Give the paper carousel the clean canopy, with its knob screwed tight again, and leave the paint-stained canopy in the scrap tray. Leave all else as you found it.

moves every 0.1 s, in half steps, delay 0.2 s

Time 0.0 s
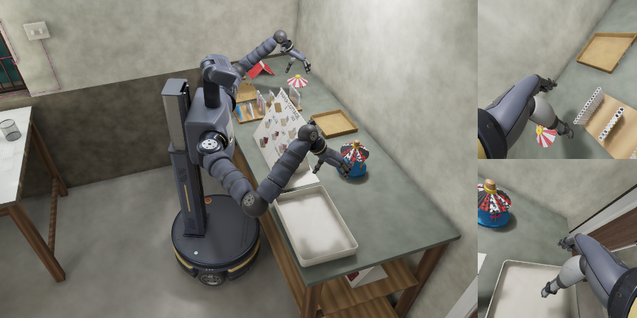C543 R579759510500600500599500489096t515488623i521606624m504606625r487607622l472604602e504754467 L572768722500600500401500512096t515512623i521394624m504394625r487393622l472396602e488770729

hold
R500496500 L500496500
R500488500e500488500 L500488500e500488500
R500476500e500474500 L500474500e500476500
R500464500e500464500 L498462499e500464500
R498454499e502458501 L498454499e500454500
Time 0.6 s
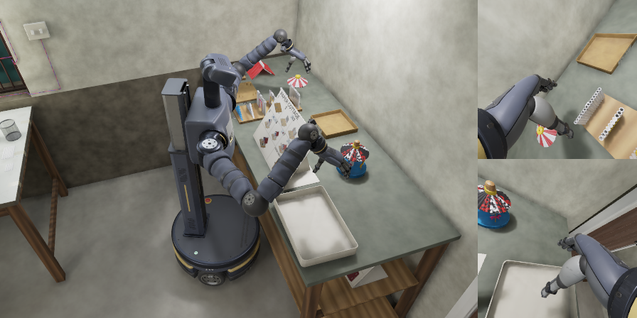C543 R579757510500600500599500489096t515488623i521606624m504606625r487607622l472604602e504753467 L572766722500600500401500512096t515512623i521394624m504394625r487393622l472396602e488769729

R498446499e503452503 L500448500e499448502
R500456500e502458501 L500456500e500456500
R500458500e502460501 L500458500e500460500
R500462500e500460500 L500462500e500462500
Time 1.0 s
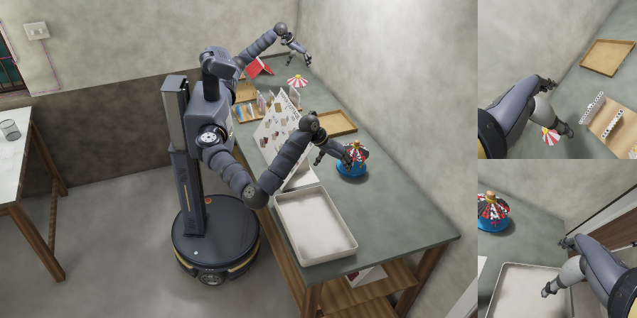C543 R578747510500600500599500489096t515488623i521606624m504606625r487607622l472604602e504744467 L572756722500600500401500511096t515512623i521394624m504394625r487393622l472396602e488759729

R500464500e500462500 L500464500e500464500
R500466500e500464500 L500466500e500466500
R500464500e500464500 L500464500e500464500
R500464500e500466500 L500464500e500464500
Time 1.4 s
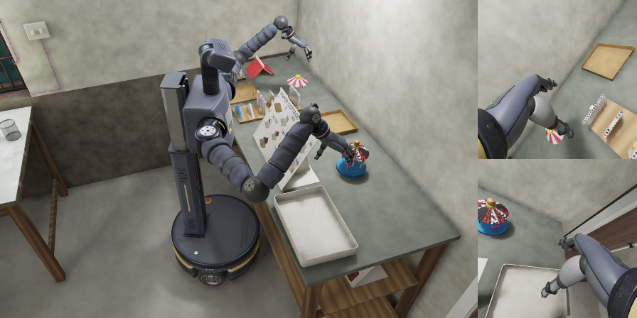C543 R579739510500600500599500489096t515488623i521606624m504606625r487607622l472604602e504736467 L572748722500600500401500512096t515512623i521394624m504394625r487393622l472396602e488751729

R500464500e500466500 L500464500e500466500
R498466499e500466500 L500466500e500466500
R498466499e498466499 L500468500e500466500
R500468500e498468499 L498468499e498468499
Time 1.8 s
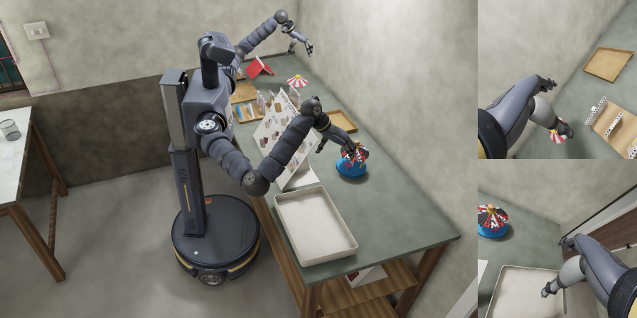C543 R579732510500600500599500489096t515488623i521606624m504606625r487607622l472604602e505728468 L572740722500600500401500512096t515512623i521394624m504394625r487393622l472396602e488743729

R500466500e500464500 L498464499e500466500
R500466500e500466500 L500464500e500466500
R500466500e500466500 L500466500e500466500
R500466500e500466500 L501466498e500466500
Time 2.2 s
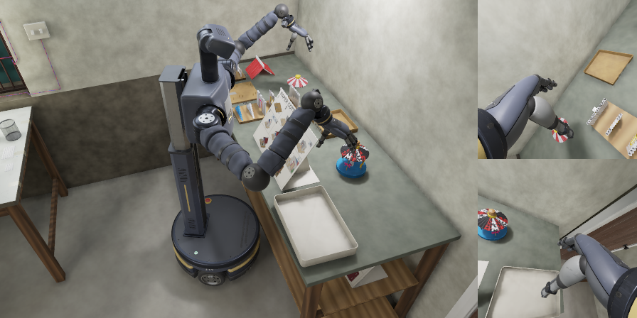C543 R578724510500600500599500489096t515488623i521606624m504606625r487607622l472604602e504721467 L572733722500600500401500512096t515512623i521394624m504394625r487393622l472396602e488736729

R500468500e500468500 L501468498e501470498
R500478500e497472497 L500478500e501478498
R500490500
hold
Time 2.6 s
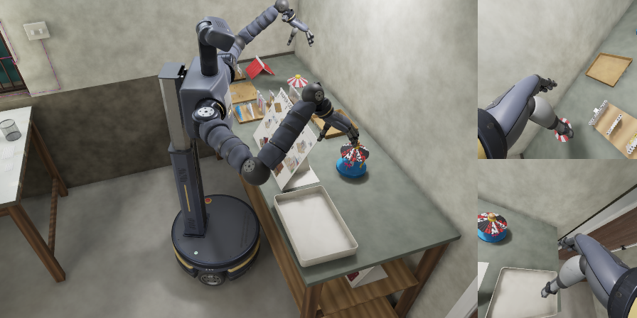C543 R579717510500600500599500489096t515488623i521606624m504606625r487607622l472604602e504714467 L572726722500600500401500512096t515512623i521394624m504394625r487393622l472396602e488728729

L500498500
hold
hold
E498502
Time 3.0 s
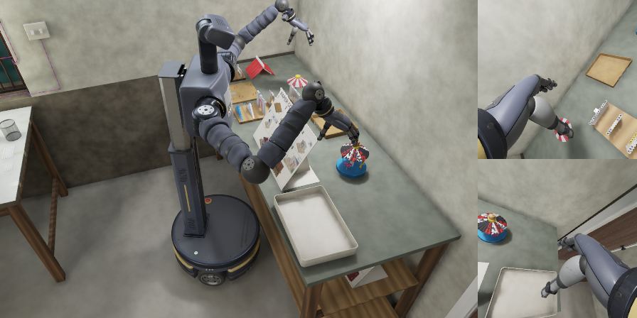C543 R579717510500600500599500489096t515488623i521606624m504606625r487607622l472604602e504712467 L572726722500600500401500512096t515512623i521394624m504394625r487393622l472396602e488728729

E482519
E456546
E432570
E426576
E443559
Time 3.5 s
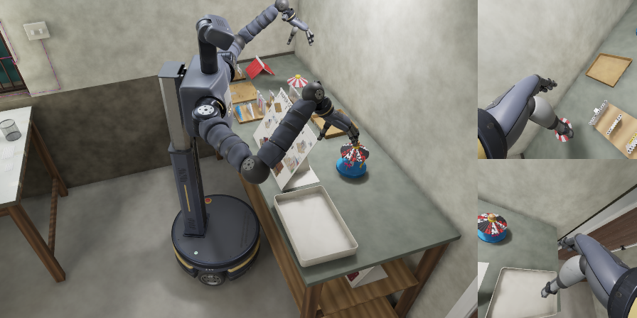C543 R579717510500600500599500489096t515488623i521606624m504606625r487607622l472604602e504712467 L572725722500600500401500512096t515512623i521394624m504394625r487393622l472396602e488727729

hold
hold
hold
hold
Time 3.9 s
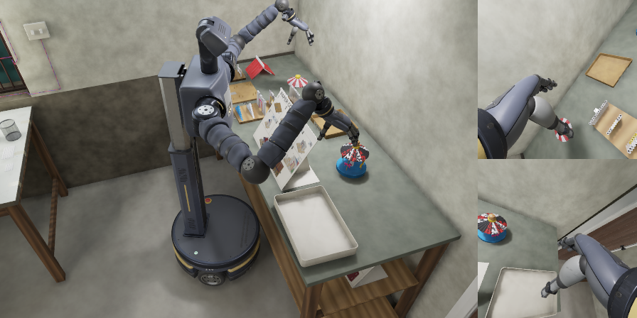C543 R579717510500600500599500489096t515488623i521606624m504606625r487607622l472604602e504712467 L572725722500600500401500512096t515512623i521394624m504394625r487393622l472396602e488727729

hold
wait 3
Li501500500r500513502l500503502
Li502500500m501500500r501546492l502524507
Li502500500m502500500r502561468l506556494
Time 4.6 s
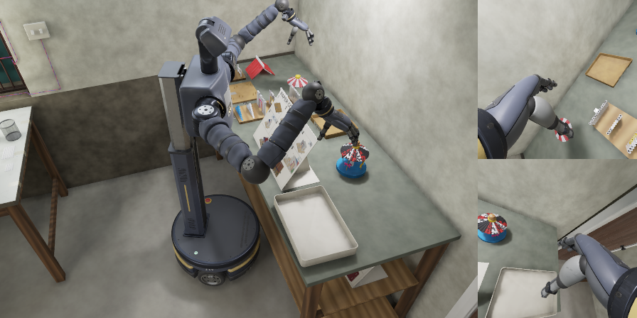C543 R579717510500600500599500489096t515488623i521606624m504606625r487607622l472604602e504712467 L572725722500600500401500512096t515512623i521394624m504394625r487394622l472396602e488727729

Lr502548450l507560465
Lr502520459l504536454
Ll501508468
Ll500499486
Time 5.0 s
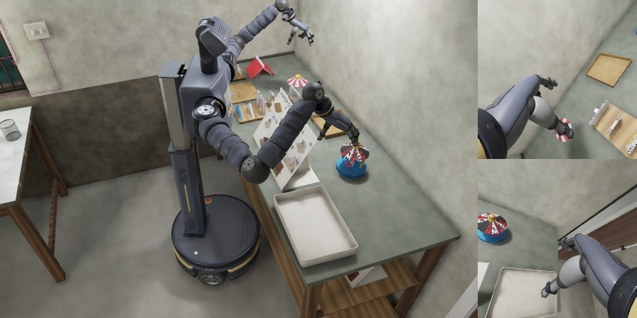C543 R579717510500600500599500489096t515488623i521606624m504606625r487607622l472604602e504712467 L572725722500600500401500512096t515512623i523394624m506394625r490460582l479460583e488727729

Lr500500495l501499494
Rt509505502i500504498m500501500 Lr500499495
Rt540529500i501512494m500511498r500505499l500501499 Lr500500498l500500499
Rt558560485i504528483m500526493r498515494l497504497 Lr500500499
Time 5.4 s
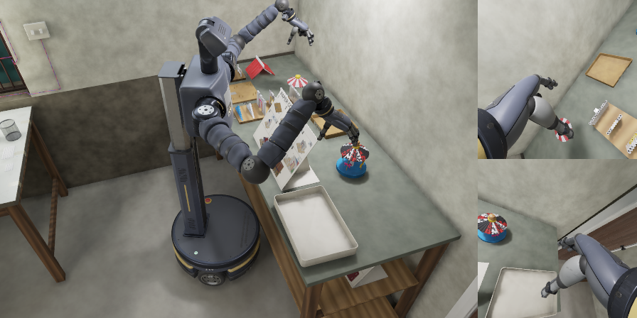C543 R579717510500600500599500489096t515488623i521606624m504606625r487607622l472604602e504712467 L572725722500600500401500512096t515512623i523394624m506394625r490460568l479461560e488727729

Rt547583465i505535474m500534486r497523488l493512491 Lr500500499
Rt505586453i505528476m501528485r496526484l490518485
Rt481559465i502513487m501516488r497517488l491515485
Ri501505494m500510491r498514488
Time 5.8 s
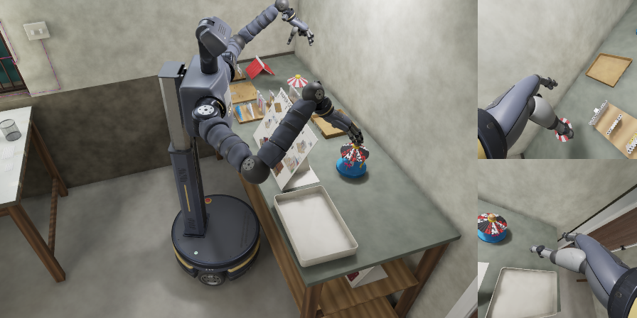C543 R579717510500600500599500489061t581560600i525635607m504638615r485626613l468611598e504712467 L572725722500600500401500512096t515512623i523394624m506394625r490460566l478461560e488727729

Ri500503496m500507493r499508492
Rt495503499
Rr500502497 B500500497
Rr500502497 B500500491
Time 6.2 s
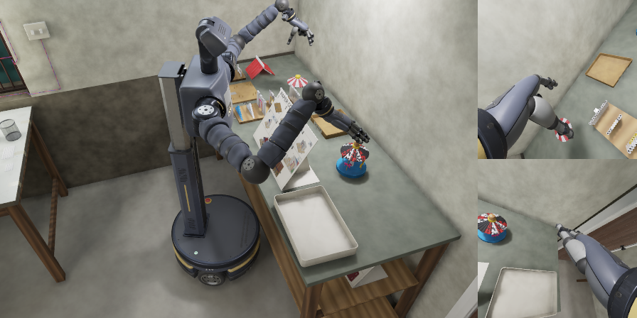C543 R579717510500600500599500489028t558603575i526640601m504652603r482644599l461620589e504712467 L572725722500600500401500512096t515512623i523394624m506394625r490460566l478461560e488727729

Rt501500500i501503496 B500500481
B500500472
R498500496 L502500496 B500500464
Rt499500500 B500500456
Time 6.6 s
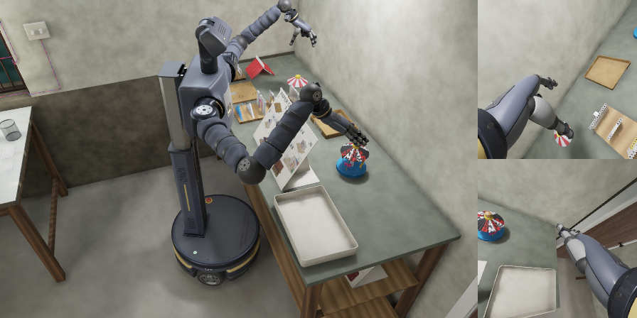C543 R575717506500600500599500485028t557603574i526640601m504653602r483643601l461620589e501712466 L577725718500600500401500515096t515512623i523394624m506394625r490460566l478461560e491727728

R497500496t498501500 B500500449
Rr500503497 L500498498 B500500442
Rt499500500 B500500436
Rr499503496 L501498498 B500500430
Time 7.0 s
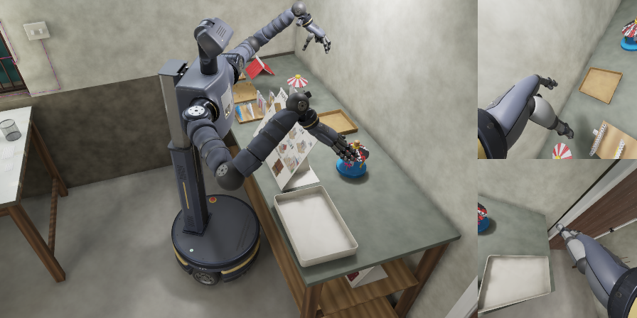C543 R562717489500600500596500472028t557603574i527640601m504653602r483643601l461620589e484712460 L593726699500600500404500528096t515512623i523394624m506394625r490460566l478461560e508727722

Rt499500500r499502497 B500500426
Rr500500499 B500500423
R497500499t500501500r500499501 B500500420
B500500418
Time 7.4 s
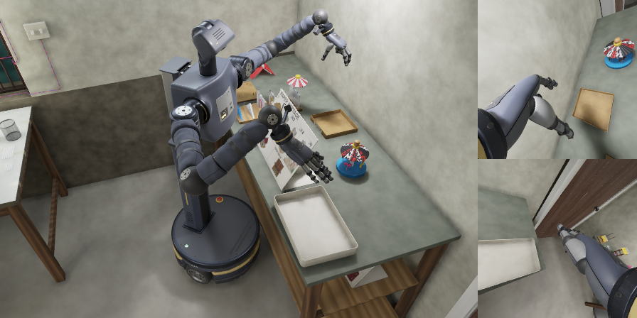C543 R537717468500600500588500452028t556604574i527640601m504653602r482646596l461620589e455712456 L611725666500600500412500548096t515512623i523394624m506394625r490460566l478461560e532727707

B500500416
Rt501500500 L499500498 B500500416
Rt499500500 B500500417
Rt499500500 B500500420
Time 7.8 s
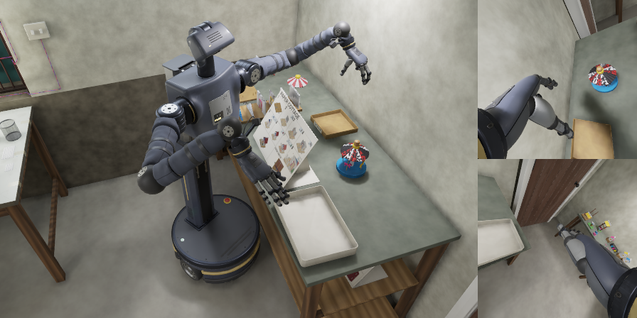C543 R503717450500600500573500432028t556604574i527641601m504653602r482645597l461620589e421712459 L624725624500600500427500568096t515512623i523394624m506394625r490460566l478461560e557727684

Rt499500500 B500500423
B500500427
Rt498501500 B500500431
Rt501500500 B500500436
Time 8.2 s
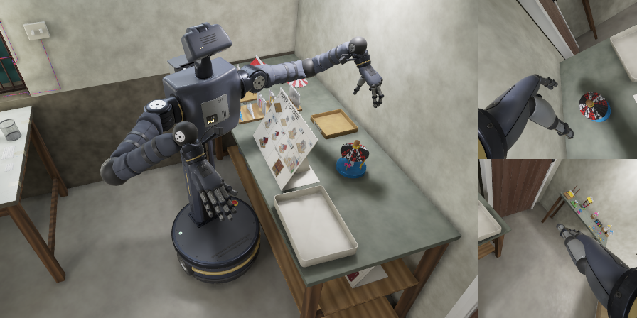C543 R467717441500600500555500417028t556604574i527641601m504653602r482645598l461620589e390712469 L625725582500600500445500583096t515512623i523394624m506394625r490460566l478461560e575727656

R502500501 L501500503 B500500443
Rt501500500 B500500450
Rt499500500l499502497 L501500503 B500500457
R502498501t501500500 L501500503 B500500465
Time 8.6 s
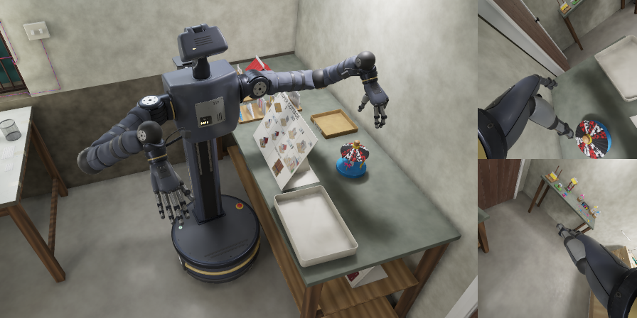C543 R439717441500600500539500408028t557604574i527641601m504653602r482645598l461620588e366712483 L620725550500600500461500592096t515512623i523394624m506394625r490460566l478461560e584727630

Rt498501500 B500500474
R502500501t495502500 L501500503 B500500482
R504500499t496501500 L502500505 B500500491
Rt499500500
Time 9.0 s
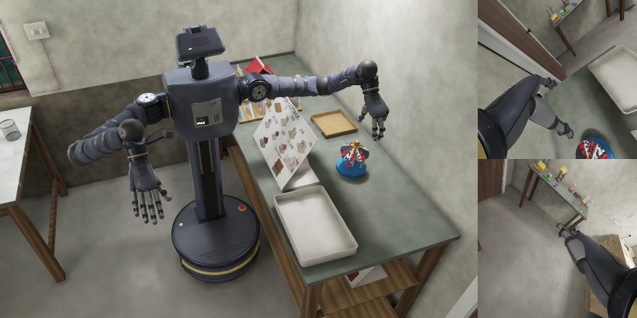C543 R424717443500600500530500405028t556604574i527641601m504653602r482645598l460620589e355712493 L615725534500600500470500595096t515512623i523394624m506394625r490460566l478461560e587727615

Rt503499500
Rt503499500 L500500500
hold
hold
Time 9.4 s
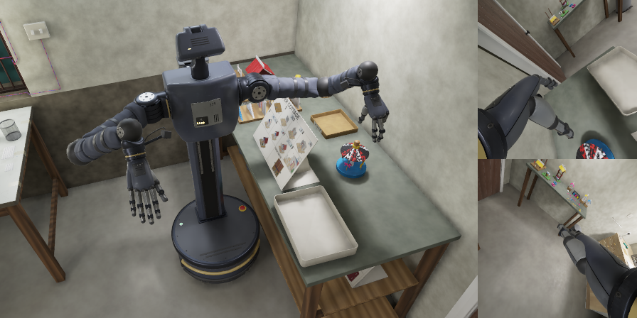C543 R423717443500600500529500404027t555604574i527641601m504653602r482645598l460620589e354712494 L615725533500600500471500596096t515512623i523394624m506394625r490460566l478461560e588727613

hold
hold
hold
B505500500
B513500500
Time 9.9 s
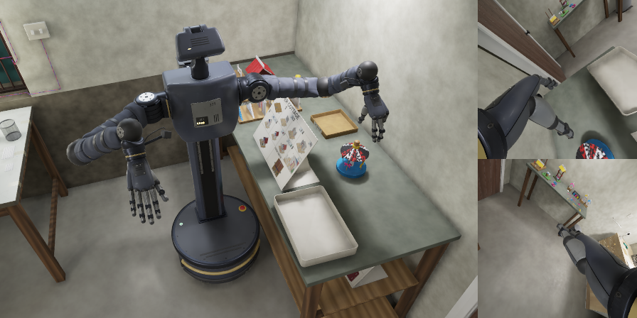C543 R423717443500600500529500404028t556604574i527641601m504653602r482645598l460620589e354712494 L615725533500600500471500596096t515512623i523394624m506394625r490460566l478461560e588727613

B522500500
B530500499
B538500499
B546500499
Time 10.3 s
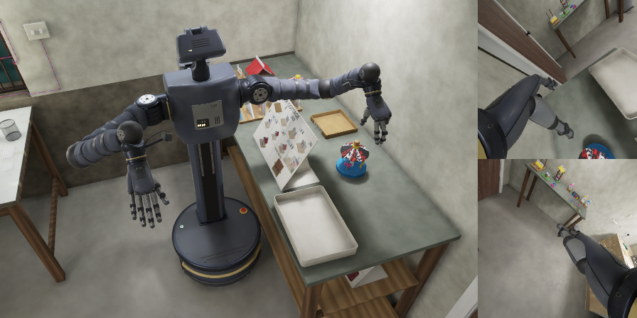C543 R425716437500600500529500404028t556604574i527641601m504653602r482645598l460620589e355712489 L616725527500600499471501596096t515512623i523394624m506394625r490460566l478461560e589727609

B552500499
B557500499
B562500499
B566500499
